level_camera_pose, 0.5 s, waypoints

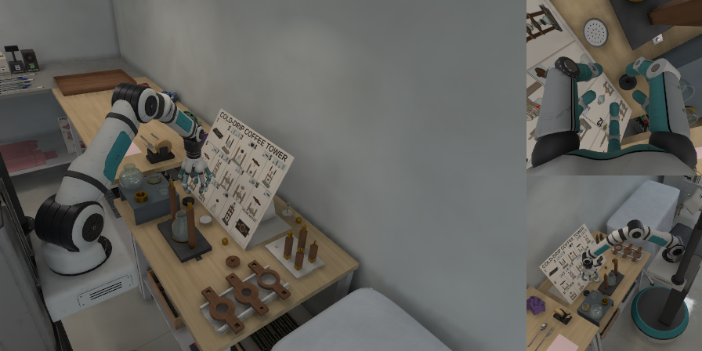R -237 866 1244, 0 100 -1, -65 1 76, 65, tips 0 -41 146, 39 -12 146, 24 33 147, -24 33 147, -39 -12 146. Base. Camera 1012, 3 54 84, 100 -6 0
R441716561500600499435501576065t500500500i500500500m500500500r500500500l500500500 B500500500

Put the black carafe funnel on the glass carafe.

R433737575500600500433500574066t500500501
